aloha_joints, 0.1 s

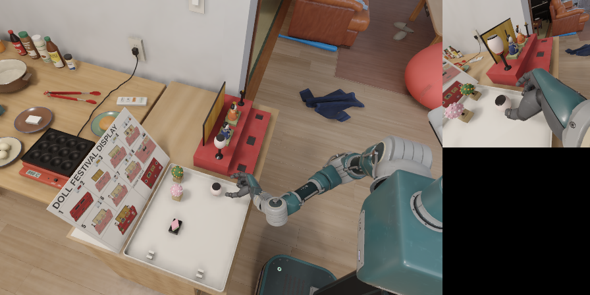R joints 1 32 -46 117 -41 -93 154, 457 -180 80, 81 5 -58, 6 -100 1, 41, tips 15 8 125, 15 85 126, 6 43 74, -10 41 66, -21 39 59. Torso joints 718. Base. Camera 379 319 1004, 15 -57 -81, -95 -31 5
[0.016, 0.552, -0.809, 2.038, -0.714, -1.616, 2.691, 0.43, 0.015, 0.008, 0.125, 0.015, 0.085, 0.126, 0.006, 0.043, 0.074, -0.010, 0.041, 0.066, -0.021, 0.039, 0.059, 0.718, 0.000, 0.000, 0.000]

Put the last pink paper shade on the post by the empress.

[0.010, 0.433, -0.757, 1.934, -0.780, -1.591, 2.688, 0.43, 0.016, 0.008, 0.125, 0.015, 0.086, 0.126, 0.006, 0.043, 0.074, -0.010, 0.041, 0.066, -0.021, 0.039, 0.059, 0.718, 0.000, 0.000, 0.000]
